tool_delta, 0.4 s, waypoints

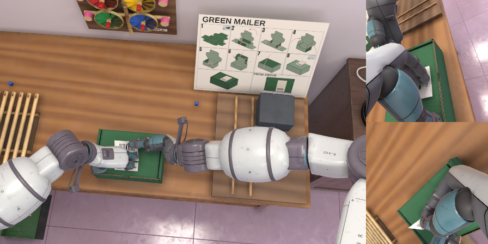R -161 1141 317, -98 20 5, 21 91 36, 0, tips 21 50 152, 25 66 154, 9 55 79. L -231 1172 248, -18 98 0, -96 -17 -22, 70, tips 21 -12 154, 30 -101 154, 6 -103 154. Base. Camera 2100, 0 95 32, 100 0 0

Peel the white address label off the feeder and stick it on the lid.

R501501500500500500500t503509497i501492497m500500500 L501500511499500500502t500500500i500496501m500499500 B500500500
